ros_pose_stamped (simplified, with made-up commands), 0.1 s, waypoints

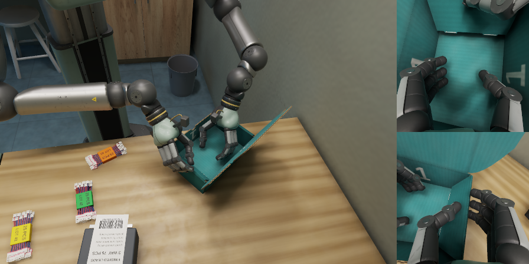R 573 -4 874, 77 11 -62, 33 -91 25, 14, tips 0 -12 142, 23 22 147, 0 20 147, -23 12 145. L 556 115 827, 25 -54 -81, -97 -21 -15, 60, tips 0 40 145, 23 -37 146, 0 -38 147, -23 -36 146. Base. Camera 868 -277 1515, -44 45 -77, 63 77 9
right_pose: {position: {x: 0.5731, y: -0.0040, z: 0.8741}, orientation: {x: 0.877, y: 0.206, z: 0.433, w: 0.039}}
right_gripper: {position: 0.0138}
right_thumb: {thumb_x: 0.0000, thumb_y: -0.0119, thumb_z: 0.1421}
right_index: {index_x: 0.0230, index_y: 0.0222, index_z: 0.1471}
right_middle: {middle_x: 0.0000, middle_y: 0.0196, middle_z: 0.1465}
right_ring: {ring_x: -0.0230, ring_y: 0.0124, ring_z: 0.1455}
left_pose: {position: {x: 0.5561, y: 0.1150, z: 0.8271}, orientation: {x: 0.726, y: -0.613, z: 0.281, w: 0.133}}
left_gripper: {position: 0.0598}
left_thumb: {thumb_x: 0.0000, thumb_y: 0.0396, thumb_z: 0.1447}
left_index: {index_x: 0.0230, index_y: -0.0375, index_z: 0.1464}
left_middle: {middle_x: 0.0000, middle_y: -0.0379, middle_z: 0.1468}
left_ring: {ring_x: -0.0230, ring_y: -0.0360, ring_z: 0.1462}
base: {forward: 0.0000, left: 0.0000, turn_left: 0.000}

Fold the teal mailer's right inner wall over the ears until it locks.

right_pose: {position: {x: 0.5745, y: -0.0050, z: 0.8719}, orientation: {x: 0.878, y: 0.205, z: 0.430, w: 0.036}}
right_gripper: {position: 0.0137}
right_thumb: {thumb_x: 0.0000, thumb_y: -0.0169, thumb_z: 0.1441}
right_index: {index_x: 0.0230, index_y: 0.0182, index_z: 0.1461}
right_middle: {middle_x: 0.0000, middle_y: 0.0186, middle_z: 0.1465}
right_ring: {ring_x: -0.0230, ring_y: 0.0124, ring_z: 0.1465}
left_pose: {position: {x: 0.5565, y: 0.1162, z: 0.8142}, orientation: {x: 0.730, y: -0.610, z: 0.271, w: 0.146}}
left_gripper: {position: 0.0599}
left_thumb: {thumb_x: 0.0000, thumb_y: 0.0386, thumb_z: 0.1441}
left_index: {index_x: 0.0230, index_y: -0.0378, index_z: 0.1464}
left_middle: {middle_x: 0.0000, middle_y: -0.0381, middle_z: 0.1469}
left_ring: {ring_x: -0.0230, ring_y: -0.0570, ring_z: 0.1472}
